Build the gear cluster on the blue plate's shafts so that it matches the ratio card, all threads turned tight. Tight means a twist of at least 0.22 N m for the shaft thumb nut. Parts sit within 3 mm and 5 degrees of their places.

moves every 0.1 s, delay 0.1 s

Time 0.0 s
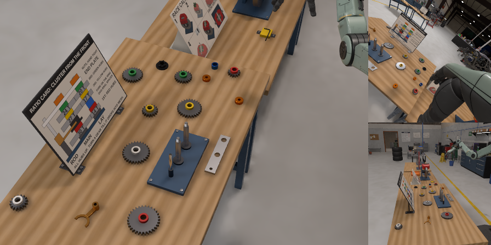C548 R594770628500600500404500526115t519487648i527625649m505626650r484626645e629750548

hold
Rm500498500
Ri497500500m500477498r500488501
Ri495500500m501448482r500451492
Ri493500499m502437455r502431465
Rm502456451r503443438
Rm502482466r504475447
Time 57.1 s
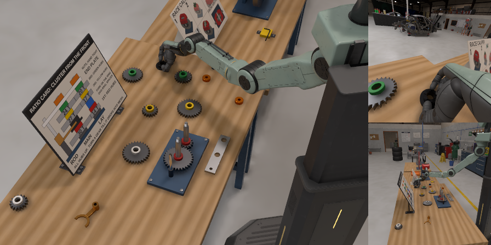C548 R468867661457590490477500597020t522528629i523581630m508553589r487548580e556802572

Rt500506498i501493497m500500496r500500496
Rt500505499i501494499m500500496r500500497
Rm500500496r500500497
Rm500500496r500500497
Rm500500496r500501497
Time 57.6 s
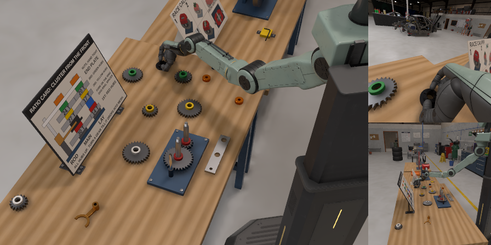C548 R468867661457590490477500597018t523530629i524581631m508553582r487548573e556802572

hold
Rm500500497r500501497
hold
R500499500m500501498r500501498
R500496500
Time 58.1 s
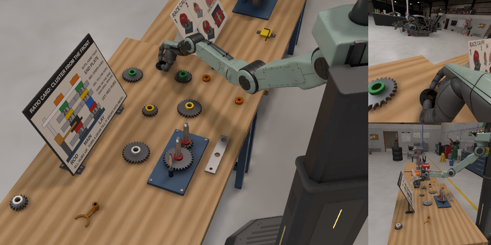C548 R468867661457590490477500597018t523530629i524581631m508553577r487550569e556802572

R500493500r499502499
R500490499
R501488496
R501487492
R503487485i501494497
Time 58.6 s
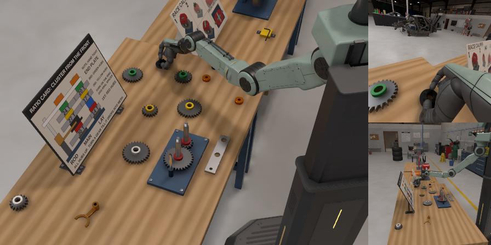C548 R469863660457590490477500597018t523530629i524580631m508554576r486552567e557804570

R504485477t500506497i501492496
R505483470t500508497i501491496
R506482464t500509496i501490495
R506481459t500511496i501489495
R507481455i502489495
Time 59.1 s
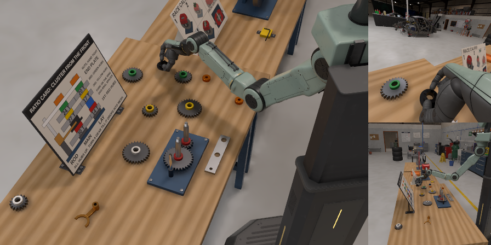C548 R471855646457590490477499597018t523530630i523580631m508554576r486552567e563814559

R507481452
R507482451
R507483451
R507484450
R507484450
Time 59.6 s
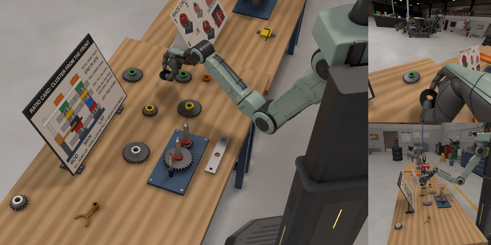C548 R475844620457590491477499597018t523530630i523580631m508554576r486552567e571824542

R507484450
R507485449
R507486449
R507486449
R508486449
